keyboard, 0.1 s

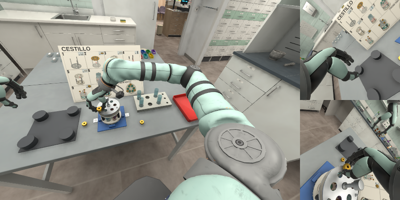R -190 379 298, 0 100 0, -96 -1 -28, 16, tips 13 25 104, 20 54 106, 6 54 105. L -417 293 244, 0 100 0, 30 0 -95, 29, tips 12 -19 104, 20 -61 105, 5 -61 105. Base. Camera 495, 7 71 70, 100 -9 0

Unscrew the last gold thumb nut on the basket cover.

R> e10 z2 thumb 0 -1 0 middle 0 1 0
